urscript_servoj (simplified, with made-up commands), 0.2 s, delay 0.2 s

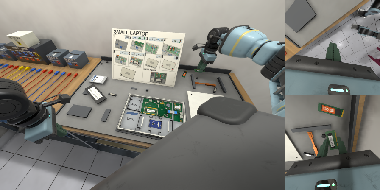R joints 116 76 -91 62 -88 85 112, 468 -672 70, 1 0 -100, 81 -58 0, 29. L joints 121 38 -93 112 91 -88 -16, 464 146 95, 0 0 -100, -100 0 0, 0. Torso joints 376. Base. Head -32 50. Camera 191 -41 474, 55 -34 -77, -53 -85 0
right: servoj([2.0271, 1.3346, -1.5966, 1.0908, -1.5435, 1.4904, 1.9496])
right: rq_move(187)
left: servoj([2.1143, 0.6617, -1.6214, 1.9576, 1.5799, -1.5342, -0.2734])
left: rq_move(255)
set_torso([0.376])
set_base([0.000, 0.000, 0.0000])
set_head([-0.5568, 0.8717])

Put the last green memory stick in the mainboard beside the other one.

right: servoj([1.9985, 1.4644, -1.5645, 1.5353, -1.5761, 1.4956, 1.6244])
right: rq_move(196)
left: rq_move(243)
set_base([0.000, 0.000, 0.0002])
